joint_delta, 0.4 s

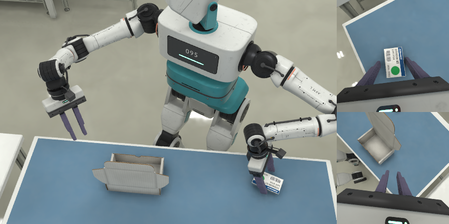R joints 71 40 -43 86 -100 105 -27, 549 -222 198, 15 31 -94, 91 -42 0, 29. L joints 38 82 -58 138 60 -101 150, 272 410 20, -3 38 -93, 100 9 0, 91. Torso joints 326. Base. Camera 994 422 1270, -51 -32 -80, -52 86 -1

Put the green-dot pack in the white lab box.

L500500500500500500500468 B500500500
